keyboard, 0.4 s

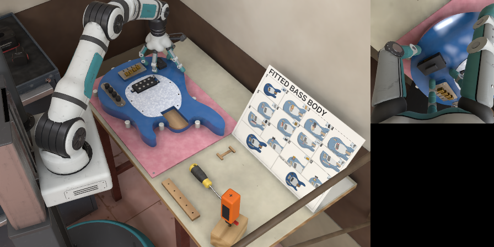R -134 1294 1514, -4 100 -1, -76 -3 -65, 84, tips 0 -49 146, 110 -36 132, 29 41 147, -30 40 146, -110 -35 132. Base. Camera 1354, -1 74 67, 100 2 0

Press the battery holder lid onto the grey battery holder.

> z17 thumb 0 2 0 index -1 0 1 middle 2 2 0 ring -1 2 0 little -1 -1 -1
